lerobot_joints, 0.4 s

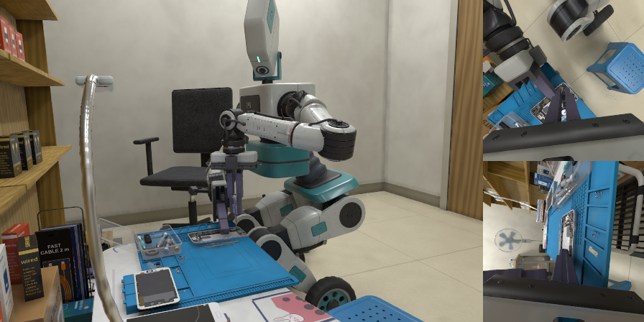R joints 34 -4 -76 82 -141 25 -97, 357 325 18, 18 92 -35, -7 -34 -94, 0. L joints 34 72 -34 135 81 -101 112, 314 307 72, 0 0 -100, -85 53 0, 9. Torso joints 20. Camera 631 1286 373, -32 -93 -16, -94 33 -3
{"right_j1.pos": 34.3, "right_j2.pos": -3.8, "right_j3.pos": -75.9, "right_j4.pos": 82.3, "right_j5.pos": -141.1, "right_j6.pos": 24.9, "right_j7.pos": -96.8, "right_grip.pos": 0, "left_j1.pos": 34.1, "left_j2.pos": 72.4, "left_j3.pos": -34.1, "left_j4.pos": 134.6, "left_j5.pos": 80.5, "left_j6.pos": -100.9, "left_j7.pos": 111.8, "left_grip.pos": 7, "t1.pos": 19.7}

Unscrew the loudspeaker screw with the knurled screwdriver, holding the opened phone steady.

{"right_j1.pos": 34.4, "right_j2.pos": -3.9, "right_j3.pos": -75.9, "right_j4.pos": 82.1, "right_j5.pos": -141.0, "right_j6.pos": 25.1, "right_j7.pos": -96.8, "right_grip.pos": 0, "left_j1.pos": 35.8, "left_j2.pos": 72.7, "left_j3.pos": -35.9, "left_j4.pos": 134.2, "left_j5.pos": 80.8, "left_j6.pos": -100.5, "left_j7.pos": 61.3, "left_grip.pos": 0, "t1.pos": 19.6}
